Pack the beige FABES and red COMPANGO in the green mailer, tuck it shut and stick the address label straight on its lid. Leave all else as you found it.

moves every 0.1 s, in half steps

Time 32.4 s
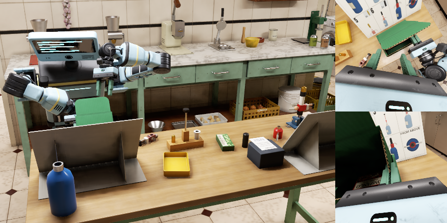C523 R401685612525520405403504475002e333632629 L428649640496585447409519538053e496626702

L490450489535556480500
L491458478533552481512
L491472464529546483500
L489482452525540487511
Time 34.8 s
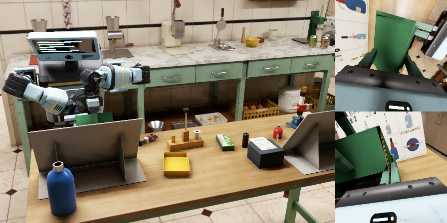C523 R401685612525520405403503475002e333632629 L419675615502600495471505596076e470633674

L504508491
L502502495
hold
hold
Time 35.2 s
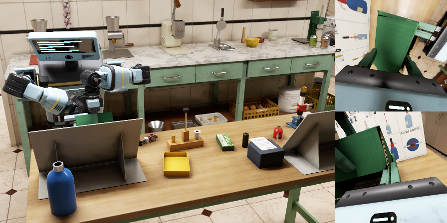C523 R401685612525520405403503475002e333632629 L419675615502600494471506595076e470634674

R502504499503500501514
hold
hold
hold
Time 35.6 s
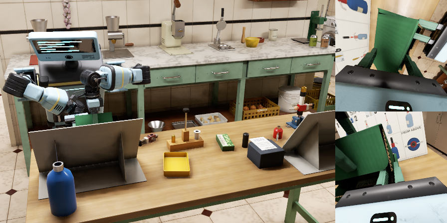C523 R402685612526520406403504474016e333632629 L420675615502600494471506595076e470634674

R496502504e504496503
R487496536e522474516
R477488570e537456528 L501502502496500497489
R474478573504502503500e525462523 L498506510486500494500
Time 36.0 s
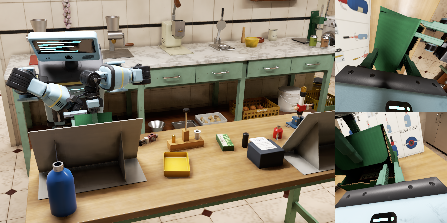C523 R399684620526521406404504474017e336627632 L419675615502600493471507595070e470634674

R475476557509502504503e501474511 L496510515474500493492
R471472532517500507500 L495516516469500491500
R467466514525500510500 L493522517468500489496
R463462503530500512500 L493522517468500489500e522494518
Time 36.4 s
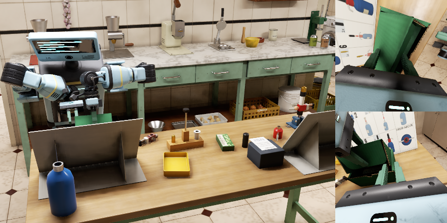C523 R393678628526534409404503474020e330621633 L419678618509595472472530591059e476633679

R467464497533500512503 L495524516468500489497e517490516
R469464496532500511500 L496524513468500489500e512498510
R469464496532498511500e414496499 L496524509471500492508e508506503
R468464494532498511500e420506498 L491518509495500498500e498506496
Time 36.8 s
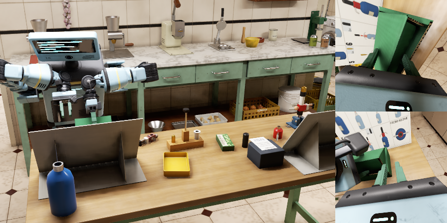C523 R385669628522559423404501473023e310616632 L417684622516584449475554581067e479632681

R468466494532498511504e429512498 L489510505519500506505e492504493
R468464494531498509500e440514501 L490506507532500511500
R469462496531498509500e449514501 L493504508537500511504
R469462496530500512500e459508503 L493504513540500513500
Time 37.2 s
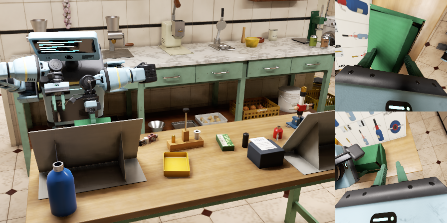C523 R377661627518578440404501472027e296619632 L416684623511594469472533590077e477633679

R467464497530500512504e465502506 L494508514540500513500
R467462497532498511500e471498508 L494512514540500513500
R470464497530498510500 L495514512538500512500
R481478498519500506500 L496518509528500511500
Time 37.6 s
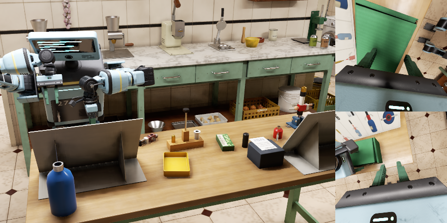C523 R371653626513590459405500470031e290619634 L415686626502600495470506595076e475636676

L496520506517502507500
R500498500 L498516505
L499514503
hold
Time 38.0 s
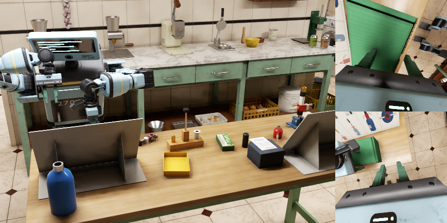C523 R370653626512591460404500471031e290619634 L415689626500600499471501596076e474639675

L500506500503500501503
hold
L500506500
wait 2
L500462500
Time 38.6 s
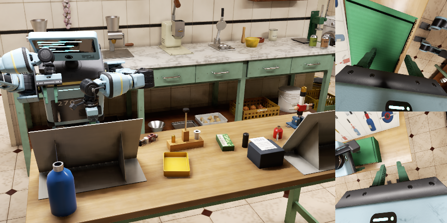C523 R370653626512591460404500471031e290619634 L415689626500600499471501596079e474639675

L500420500
L504402503500500500500e493450513
L512410510497500499489e501450520
L525420519492500497500
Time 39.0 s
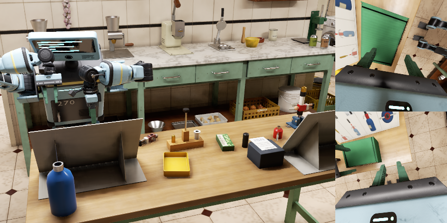C523 R370653626512591460404500471031e290619634 L416671627501600498471502596077e473630678

L539428528487500496477
L554438540482500496500
L565444548479500493485
L571450552478500491500e562478574
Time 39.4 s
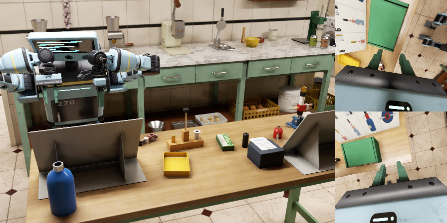C523 R370653626512591460404500471031e290619634 L427657635504599485471515594040e483624689

L566456547479500493500
L542474530487500496500
hold
L499500498
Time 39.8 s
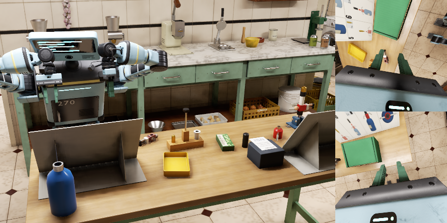C523 R370653626512591460404500471031e290619634 L436651642508596474472527592040e491622699

hold
hold
B500502499
L500500500 B499506497
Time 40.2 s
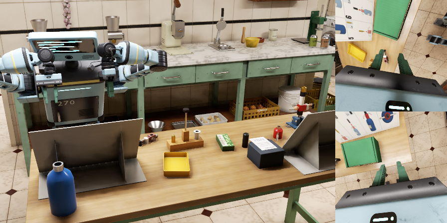C523 R370653626512591460404500471031e290619634 L436651642508596475472526592040e491622699

B499511495
B499516494
B499520492
B498523491
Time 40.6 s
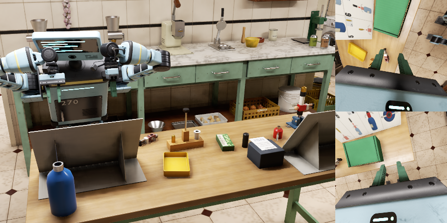C523 R374653628512591459404500473031e294619638 L440651643508597475474526593040e496622699

B497526489
B497529488
B498532486
B498534485
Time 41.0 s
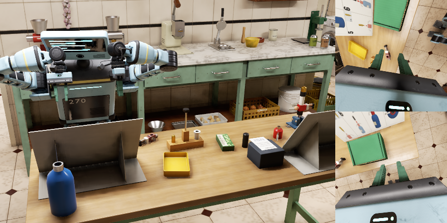C523 R381653633510591459403500476031e301619645 L448651645507596475477526594040e506622699

B497536485
B497537485
B497537484
B497537484
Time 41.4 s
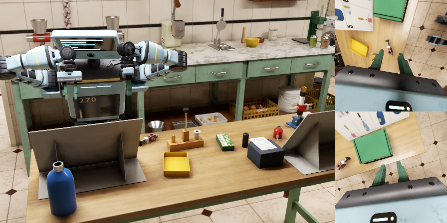C523 R390653638508591459402500480031e312619654 L457651647505596474481526595040e519622698

B497537484
B497536485
B497535485
B498533486
